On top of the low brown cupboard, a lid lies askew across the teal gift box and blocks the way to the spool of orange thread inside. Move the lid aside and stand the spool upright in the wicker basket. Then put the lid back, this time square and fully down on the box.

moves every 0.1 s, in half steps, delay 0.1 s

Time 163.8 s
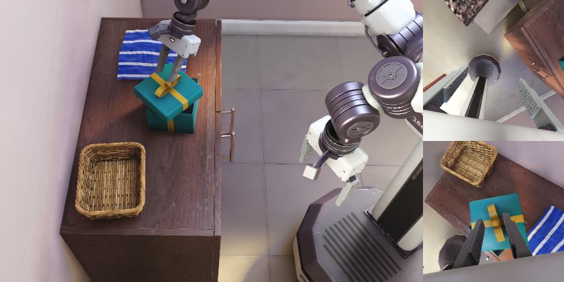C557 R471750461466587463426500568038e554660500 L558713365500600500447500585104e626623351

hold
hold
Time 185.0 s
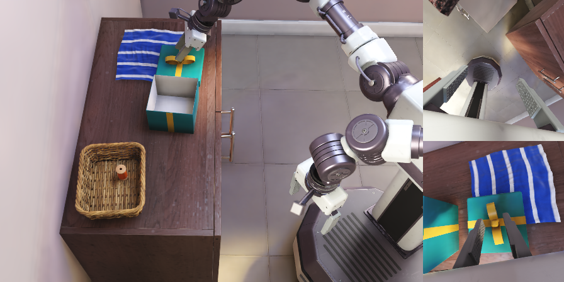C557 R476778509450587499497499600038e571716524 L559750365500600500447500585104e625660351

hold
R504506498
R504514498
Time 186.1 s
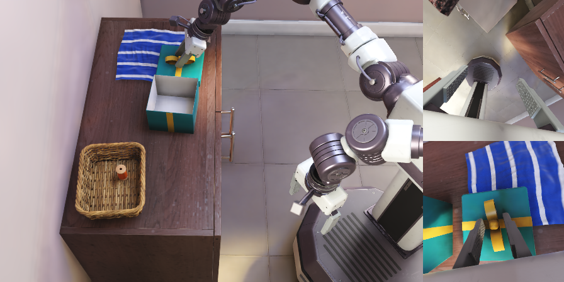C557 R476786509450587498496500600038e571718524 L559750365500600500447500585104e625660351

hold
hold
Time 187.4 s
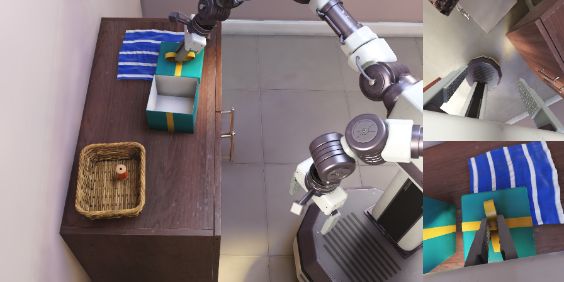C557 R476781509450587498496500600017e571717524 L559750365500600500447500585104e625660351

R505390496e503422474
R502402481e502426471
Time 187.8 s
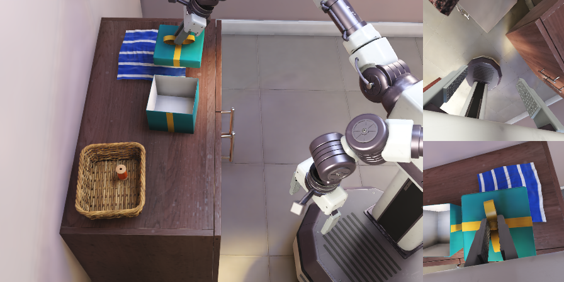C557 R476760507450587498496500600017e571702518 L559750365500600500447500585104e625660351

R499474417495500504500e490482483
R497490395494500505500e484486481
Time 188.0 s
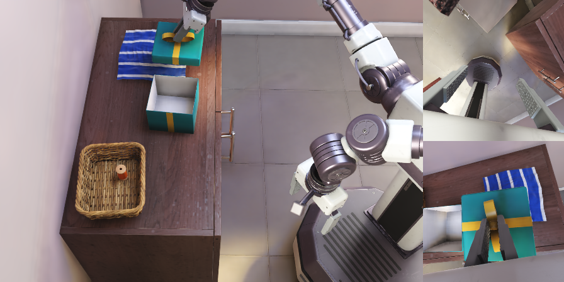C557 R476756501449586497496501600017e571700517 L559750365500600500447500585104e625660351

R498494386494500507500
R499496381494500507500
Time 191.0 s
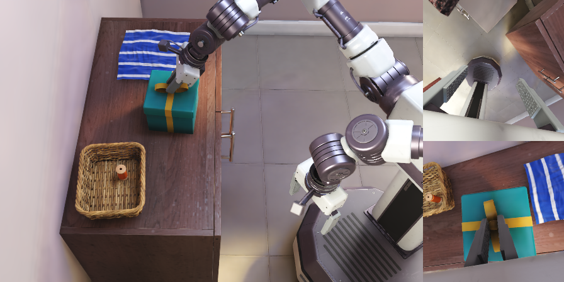C557 R472765464451587498498501600017e557691500 L559750365500600500447500585104e626660351

R504510500
R504510498502500499500
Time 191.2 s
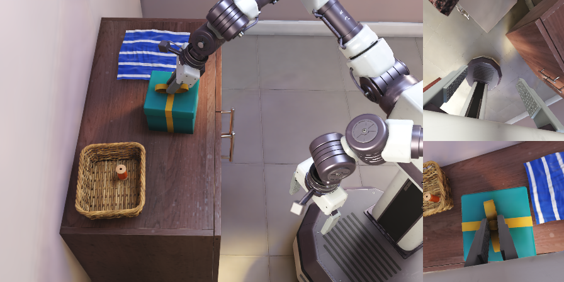C557 R472766464450587498498502600017e557692500 L559750365500600500447500585104e626660351

R504510500
R503508501
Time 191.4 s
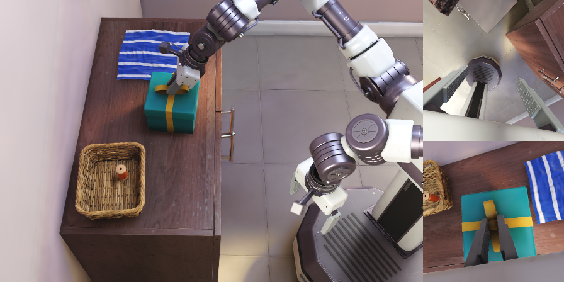C557 R472767464451587498498501600017e557692499 L559750365500600500447500585104e626660351

R503508501
R504508500
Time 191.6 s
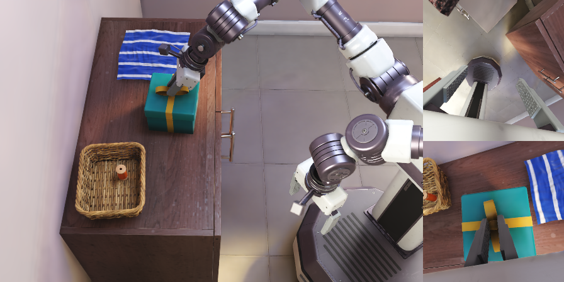C557 R472768464451587498498501600017e557692500 L559750365500600500447500585104e626660351

R504506500
R502498499
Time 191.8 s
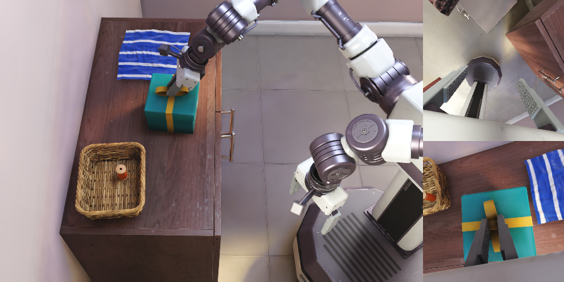C557 R472769464450587498498501600017e557692500 L559750365500600500447500585104e625660351

hold
hold
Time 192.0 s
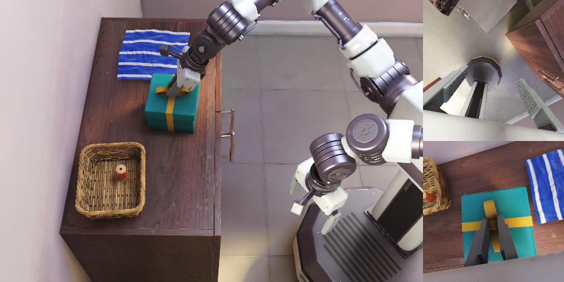C557 R473768464450587498498501600017e557692500 L559750365500600500447500585104e625660351

hold
R504498500
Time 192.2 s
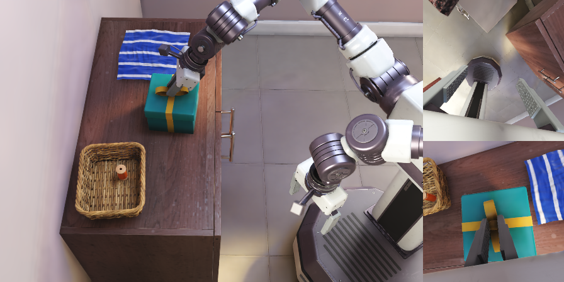C557 R472768464450587498498501600017e557692499 L559750365500600500447500585104e625660351

hold
R504498500500500500521
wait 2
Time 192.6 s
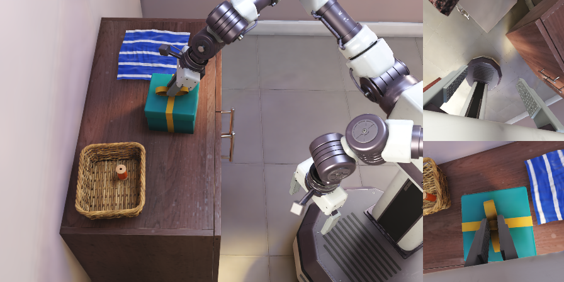C557 R472768464450587498498501600019e557692500 L559750365500600500447500585104e625660351

hold
hold
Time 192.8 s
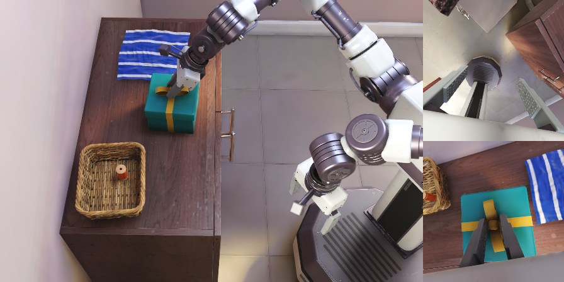C557 R472769464451587498498501600030e557692500 L559750365500600500447500585104e625660351

hold
R502494499
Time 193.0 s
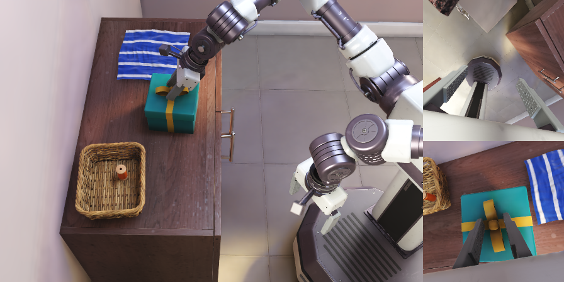C557 R472769464451587498498501600038e557692500 L559750365500600500447500585104e626660351

R502486499
R504472500500500500540
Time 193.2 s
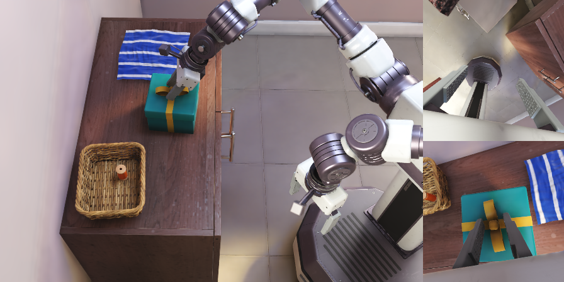C557 R472768464451587498498501600038e557692499 L559750365500600500447500585104e626660351

R508450498500500500540
R517432499500500500540
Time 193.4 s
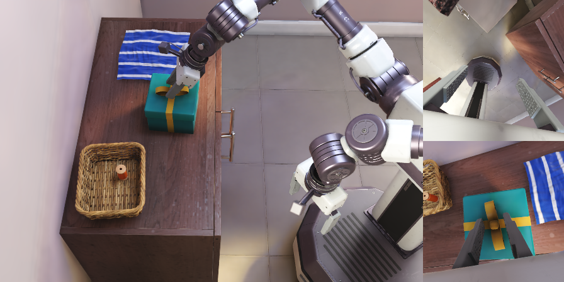C557 R473766464451587498498501600041e557691499 L559750365500600500447500585104e626660351

R531416496500500500535
R547414496
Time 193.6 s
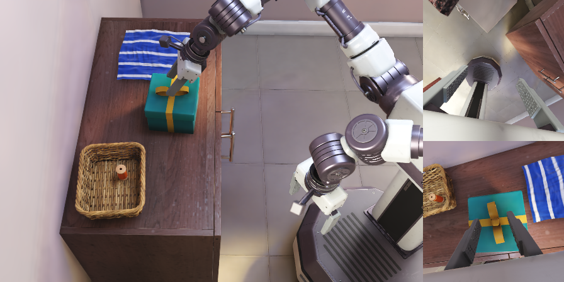C557 R475757464451587498498501600062e561687499 L559750365500600500447500585104e626660351

R552422493
R550434494500500500500
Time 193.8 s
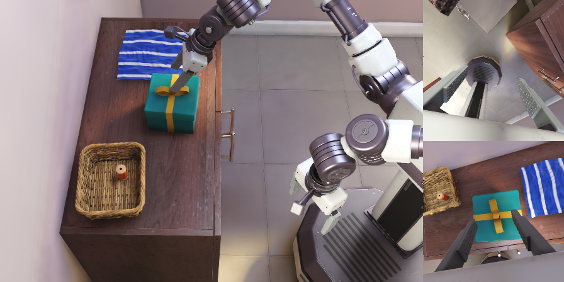C557 R480749463451587498498501600080e565683500 L559750365500600500447500585104e626660351

R538454496
R525470497
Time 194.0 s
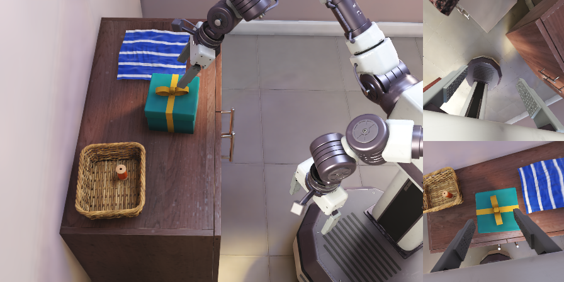C557 R484744463450587498498501600080e568681500 L559750365500600500447500585104e625660351

R513486499
R506492499
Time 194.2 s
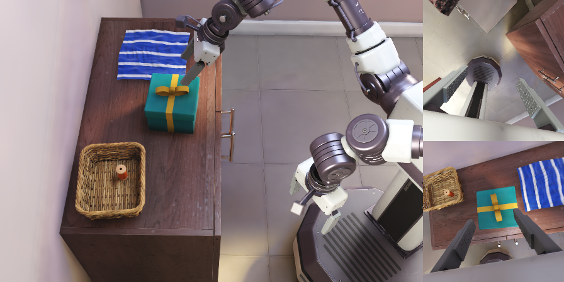C557 R485742463451587498498501600080e569680500 L559750365500600500447500585104e625660351

hold
hold
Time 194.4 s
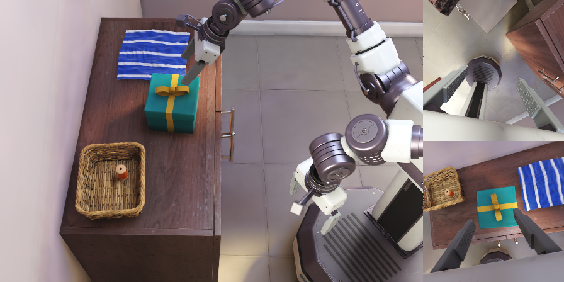C557 R485742463451587498498501600080e569680500 L559750365500600500447500585104e625660351

hold
hold
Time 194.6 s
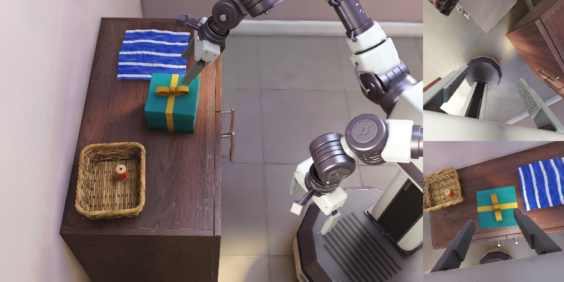C557 R485742463451587498498501600080e569680500 L559750365500600500447500585104e625660351

hold
hold
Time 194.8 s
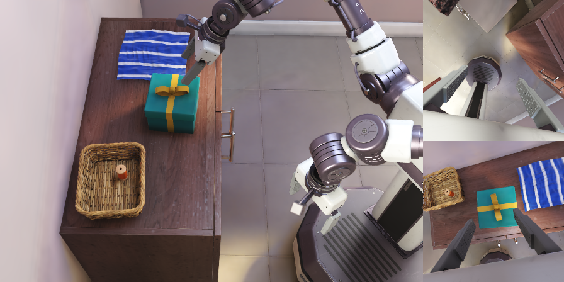C557 R485742463451587498498501600080e569680500 L559750365500600500447500585104e625660351

hold
hold
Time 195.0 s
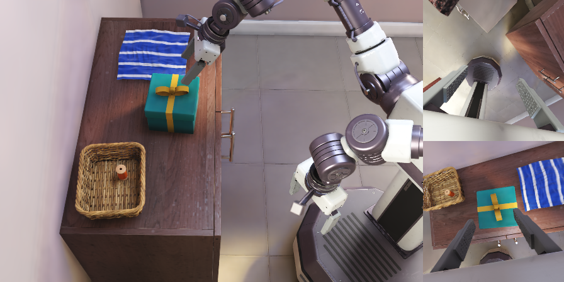C557 R485742463451587498498501600080e569680500 L559750365500600500447500585104e625660351

done
